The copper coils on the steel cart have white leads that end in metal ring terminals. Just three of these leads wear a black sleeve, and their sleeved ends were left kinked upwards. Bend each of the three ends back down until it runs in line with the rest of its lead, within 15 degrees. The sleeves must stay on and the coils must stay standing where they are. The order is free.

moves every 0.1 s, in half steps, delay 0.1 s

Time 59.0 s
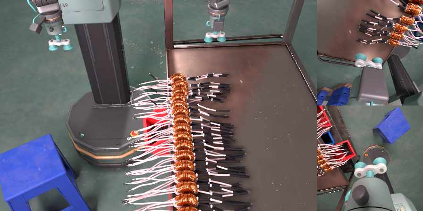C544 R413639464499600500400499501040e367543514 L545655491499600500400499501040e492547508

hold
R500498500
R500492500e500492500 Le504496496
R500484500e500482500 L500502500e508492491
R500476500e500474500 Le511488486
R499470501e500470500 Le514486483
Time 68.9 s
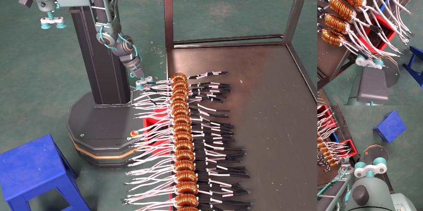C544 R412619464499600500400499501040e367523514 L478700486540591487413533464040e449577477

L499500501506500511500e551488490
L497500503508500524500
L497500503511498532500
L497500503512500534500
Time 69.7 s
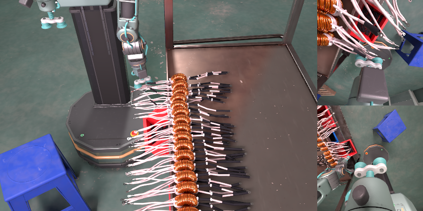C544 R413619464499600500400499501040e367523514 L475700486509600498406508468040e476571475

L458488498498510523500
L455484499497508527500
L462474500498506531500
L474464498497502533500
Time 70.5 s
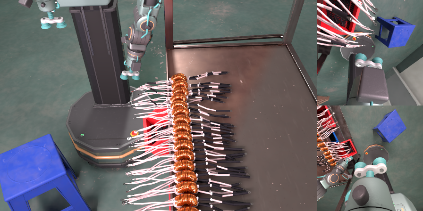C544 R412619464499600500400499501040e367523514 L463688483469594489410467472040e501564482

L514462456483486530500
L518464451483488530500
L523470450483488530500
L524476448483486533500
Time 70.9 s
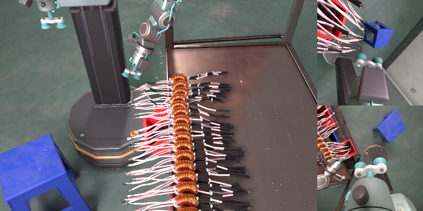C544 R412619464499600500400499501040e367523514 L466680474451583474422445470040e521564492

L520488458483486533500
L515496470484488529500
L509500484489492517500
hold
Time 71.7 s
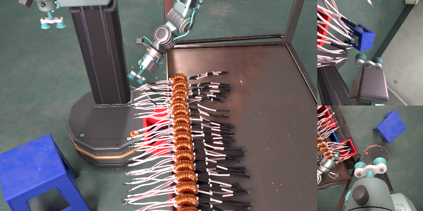C544 R412619464499600500400499501040e367523514 L470677465438566459440426471040e538575501

L500504500
L499510501503500497500
L501514501504502496500
L506514503
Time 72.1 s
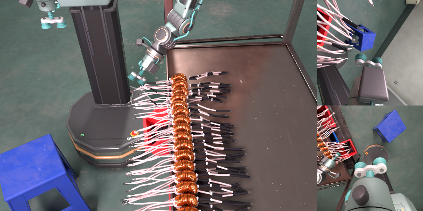C544 R413619464499600500400499501040e367523514 L470679466439568459439427470040e537575501

L511514502
L516516504
L519518504
L519520504
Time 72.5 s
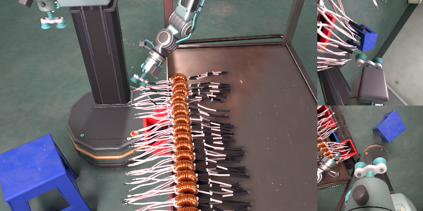C544 R413619464499600500400499501040e367523514 L473682466439568460438427470040e538577500

L519522504501498499500
L521524504503496497500
L520522502505494494500
L518520501508494491500
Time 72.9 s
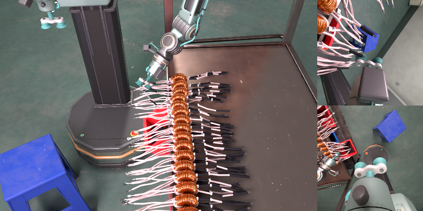C544 R412619464499600500400499501040e367523514 L477687467440570460438428468040e539580501

L517516497510494487500
L513510495509494481500
L510504495508494480500
L507500498505494483500
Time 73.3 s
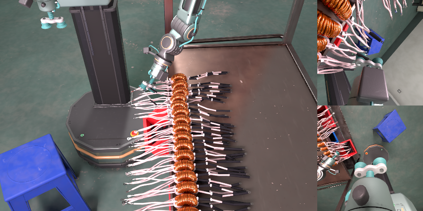C544 R413619464499600500400499501040e367523514 L480690466450578463433438460040e536578498

L506496500502494489500
L506494503500496492500
L506492503498496496500
L506492500
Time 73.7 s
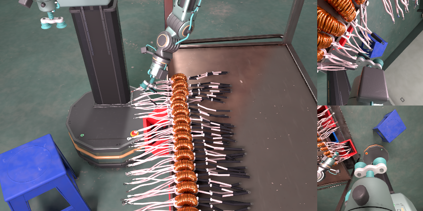C544 R413619464499600500400499501040e367523514 L482689466458582462429444457040e532574496

L506492500497498503500
L506492503496498504500
L506492503497498506500
L506492503497498509500
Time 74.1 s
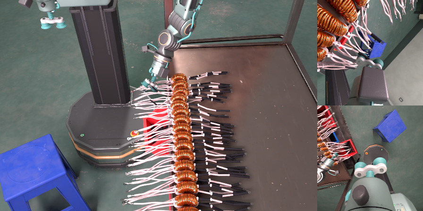C544 R412619464499600500400499501040e367523514 L483688466456580460431441457040e534574498

L504494501500498503500
L499500499503500491500
L494504497505502483500
L491506497508502480500
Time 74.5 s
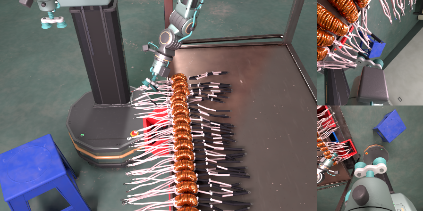C544 R413618464499600500400499501040e367523514 L483688466458581460431442456040e535573499

L491506497506500479500
L494506497505500480500
L496506499505500480500
L496508499506500479500
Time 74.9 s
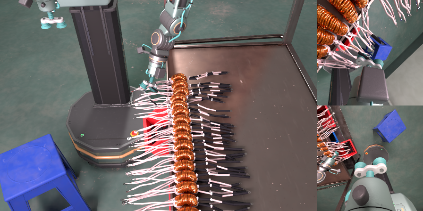C544 R412619464499600500400499501040e367523514 L482689466470588464423455454040e525569492

L493508499508500480500
L494508497508502480500
L496506499508502480500
L496506499506500479500
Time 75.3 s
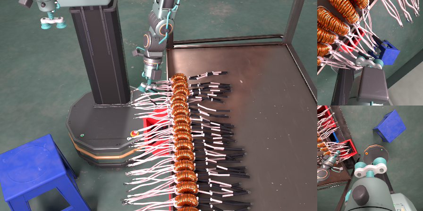C544 R412619464499600500400499501040e367523514 L481691466483594469417469453040e513566486

L496508499506500479500
L496508499506500479500
L496508499506500479500
L496508499506500479500
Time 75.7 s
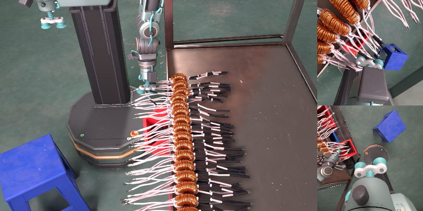C544 R412619464499600500400499501040e367523514 L480693465497597474414484451040e500565481

L497508500508500477500
L497510500508500477500
L497510500506500479500
L497508500506502479500
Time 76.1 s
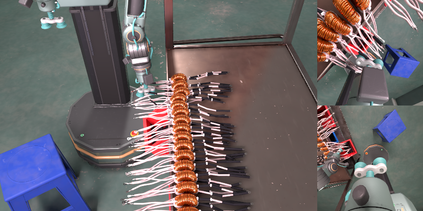C544 R412619464499600500400499501040e367523514 L480695465510597479413498451040e486566477

L497508500506502476500
L499510499506500476500
L500510500506500479500
L499508501506502479500
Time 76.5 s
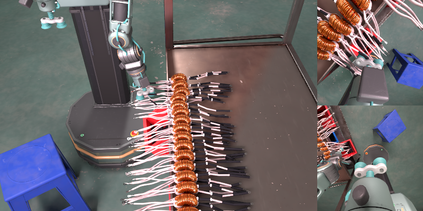C544 R412619464499600500400499501040e367523514 L480697465527595484414516452040e472569475

L499508501508502477500
L500508500508500477500
L501508501506500479500
L501508501505500477500
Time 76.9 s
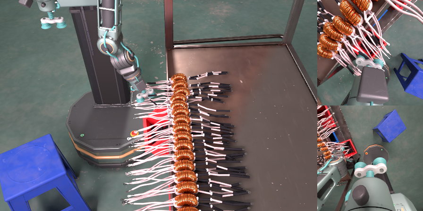C544 R413619464499600500400499501040e367523514 L480700465541591489418532453040e462574475

L501506501502500483500
L499502501501500490500
hold
hold
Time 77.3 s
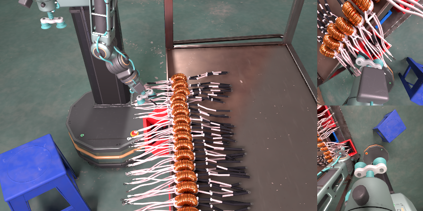C544 R412619464499600500400499501040e367523514 L480701465549587491421540454040e455579475

hold
L500498500503500511500
L499500501506500525500
L497500503507500534500
L494502503507498534500
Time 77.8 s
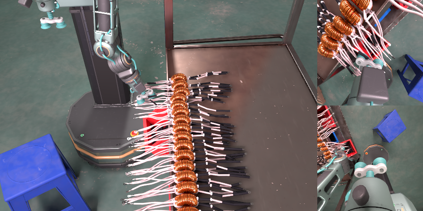C544 R412619464499600500400499501040e367523514 L480701465542590493418535455040e461576474

L487500502508500532500
L477500501509504528500
L467498500505508524500
L462494497501510520500
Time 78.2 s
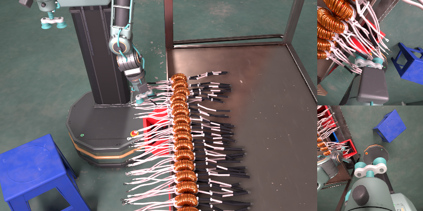C544 R413619464499600500400499501040e367523514 L478701466523597497412519456040e475572474

L456490494496512521500
L455488493495510526500e541490506
L460478496494508530500e558484511
L472466495494504533500e567476516
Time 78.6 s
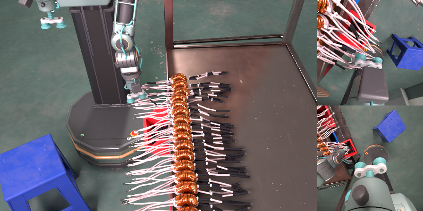C544 R412619464499600500400499501040e367523514 L469700465507600496407505463040e480570475

L483464495488500533500
L491466495484498532500
L500466492483498533500
L504462487481498532500
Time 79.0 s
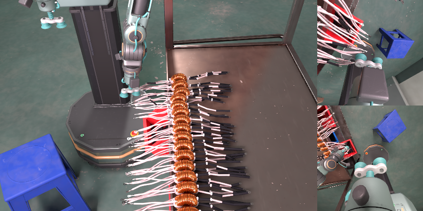C544 R412619464499600500400499501040e367523514 L464692464481597487409478465040e495566479

L509464484481498532500
L511466483483498533500
L514468480483498533500
L515472478483498530500
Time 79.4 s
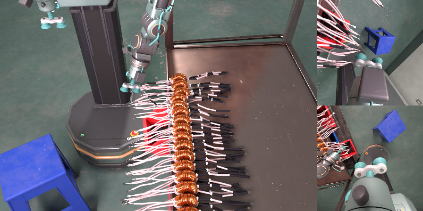C544 R412619464499600500400499501040e367523514 L465685460460588474417453468040e514566486

L519478474483498530500
L520482473481498532500
L516490477481498532500
L512498481483498530500
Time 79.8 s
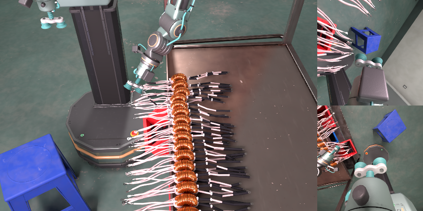C544 R412619464499600500400499501040e367523514 L469679455443573463431433475040e530572495

L507500490489498520500
L503500497
hold
hold
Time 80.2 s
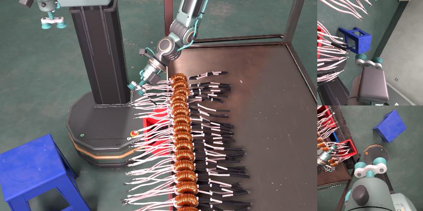C544 R413619464499600500400499501040e367523514 L471679452433561457441422480040e537580498

hold
L501504499501500499500
L504510498503500497500
L506512500
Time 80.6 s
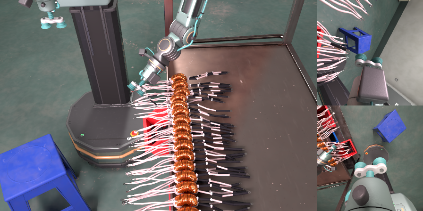C544 R413619464499600500400499501040e367523514 L471679452434561457441422480040e537580498

L507512501
L513516501
L516518501
L518520501
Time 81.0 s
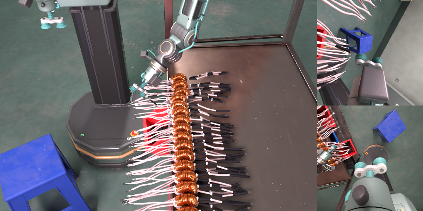C544 R412619464499600500400499501040e367523514 L472682452434562458440423479040e537582498

L520522502
L520524502503498497500
L518524501504496496500
L518522498507494493500
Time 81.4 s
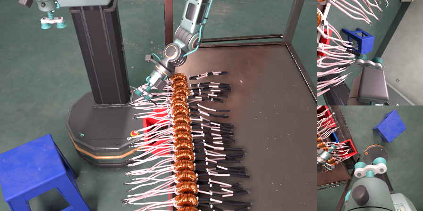C544 R413619464499600500400499501040e367523514 L476687452435563458440423478040e537585498

L518518495510492490500
L514514494512496484500
L510508495514500483500
L506504497512504481500
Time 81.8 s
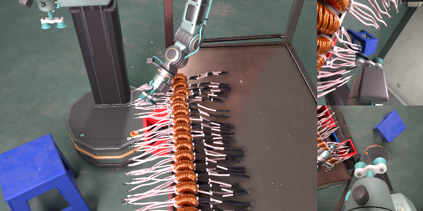C544 R413619464499600500400499501040e367523514 L480691452441570460436429471040e535584496

L503502500511504480500
L501502501511504477500
L501502501509504476500
L503502500506502476500
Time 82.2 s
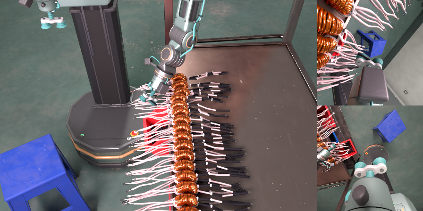C544 R412619464499600500400499501040e367523514 L481692452449580467427440467040e528578492

L503500500504500476500
L500502497504500476500
L496504499505500477500
L494506500504500479500
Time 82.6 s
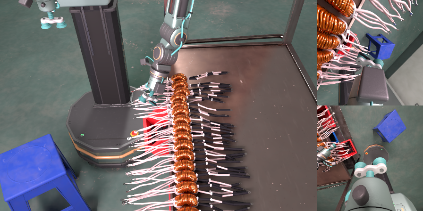C544 R412619464499600500400499501040e367523514 L481693452464588471417455466040e519572487

L494506500504500479500
L496506499504502479500
L496506499504502479500
L496506499505500480500
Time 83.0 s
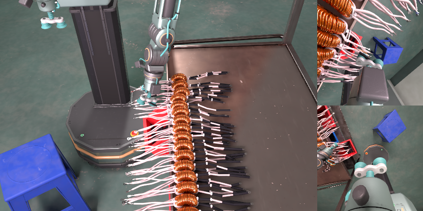C544 R412619464499600500400499501040e367523514 L481694451479594474411471465040e509570482

L496506499505500480500
L496508499504500479500
L494508500504500479500
L497506500505500477500
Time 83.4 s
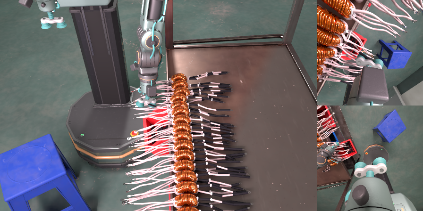C544 R413619464499600500400499501040e367523514 L480696451493597477408485465040e498569479

L497506500505500477500
L497508500505500477500
L497508500505500477500
L497508500504500476500
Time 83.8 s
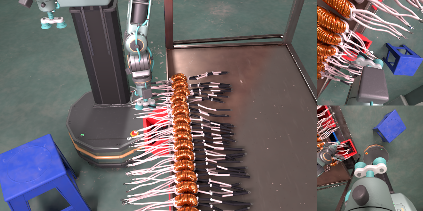C544 R412619464499600500400499501040e367523514 L479698451508598481406501465040e486570476

L497508500504500476500
L499508501504500476500
L500508500505500477500
L500508500505500477500
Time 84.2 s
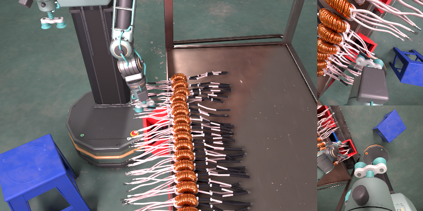C544 R412619464499600500400499501040e367523514 L479700451524596484408517465040e474574474

L500508500504500476500
L500510500504500476500
L501508501504500476500
L501508501505500477500
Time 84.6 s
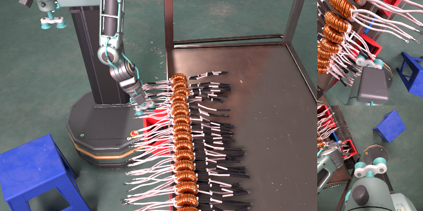C544 R413619464499600500400499501040e367523514 L479703451540591487412533466040e464579473

L501508501505500477500
L501508501504500476500
L501508501502500477500
L500504500502500486500
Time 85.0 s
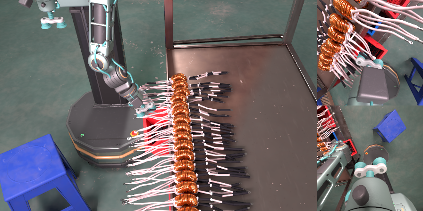C544 R413619464499600500400499501040e367523514 L480705451554584490419548467040e454586474

hold
L500498500
hold
L501498501500500500500
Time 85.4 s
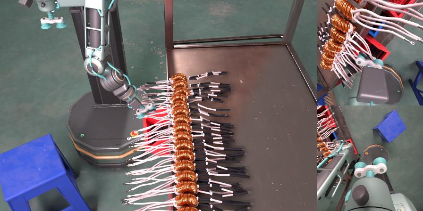C544 R412619464499600500400499501040e367523514 L480705451559581491422553468040e451589474

L499500501503498511500
L499500501508496524500
L497502503509496531500
L494502503511496532500
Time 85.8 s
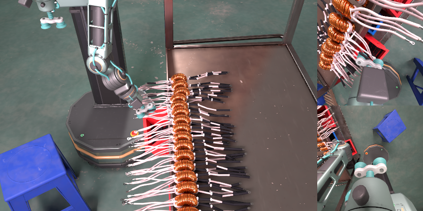C544 R412619464499600500400499501040e367523514 L480705451552585494418547468040e456586473

L487502505512498531500
L479502505512502528500
L469502504509506522500
L462500500505508521500
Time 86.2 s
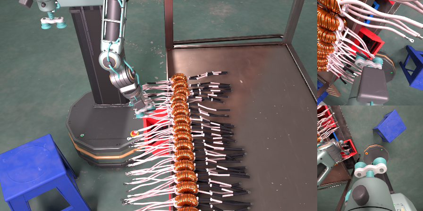C544 R413619464499600500400499501040e367523514 L477706452532595502410531470040e468582472

L455496499501508523500
L452492499499508527500
L458482498498506531500
L465470500498502531500
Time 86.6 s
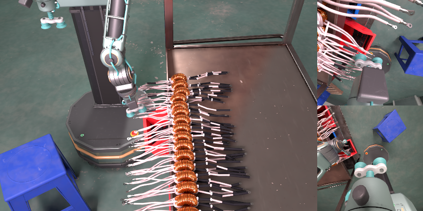C544 R412619464499600500400499501040e367523514 L468705452516599502404516476040e472579473

L472456501499500521500
L473446505
L466436512
L457428520
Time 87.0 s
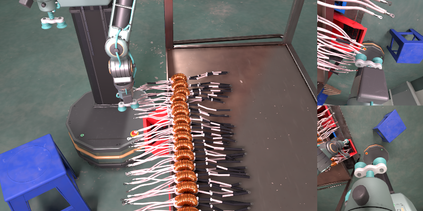C544 R413619464499600500400499501040e367523514 L462697452501600501403501477040e478571475

L453428527e488440524
L453432530e488444524
L464446524e485454522
L474460516
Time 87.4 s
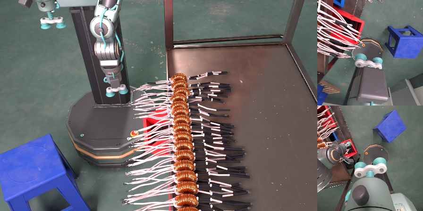C544 R412619464499600501400499501040e367523514 L452682457501600500403501477040e476558480

L486480509
L494492503
hold
L501500499
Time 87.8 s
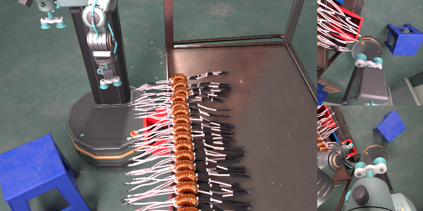C544 R412619464499600500400499501040e367523514 L449676459501600501403502477040e474554482

hold
hold
hold
hold
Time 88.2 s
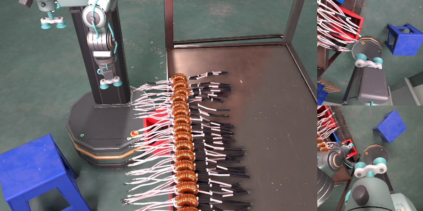C544 R412619464499600500400499501040e367523514 L449676459501600501403501477040e474554482

hold
hold
hold
hold
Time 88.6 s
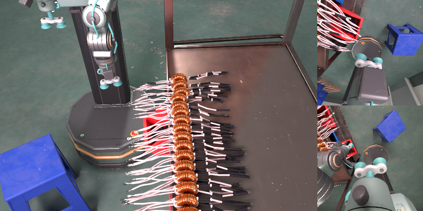C544 R412619464499600500400499501040e367523514 L449676459501600501403501477040e474554482

hold
hold
hold
hold
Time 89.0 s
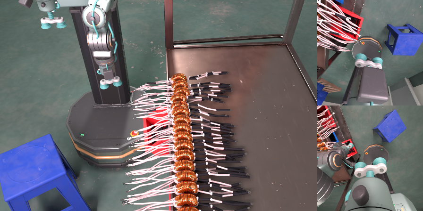C544 R412619464499600500400499501040e367523514 L449676459501600501403501477040e474554482

done
